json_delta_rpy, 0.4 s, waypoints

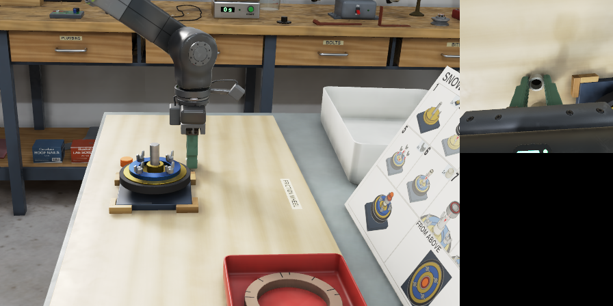R 597 136 26, 0 0 -100, 2 -100 0, 24. Base. Camera 581 -1016 500, 7 93 -37, 100 -7 4

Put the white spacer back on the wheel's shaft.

{"arm": {"position": {"x": -4.8, "y": -8.4, "z": 87.9}, "grip": 0.01}, "base": {"forward": 0.0, "left": 0.2, "turn_left": 0.0}}
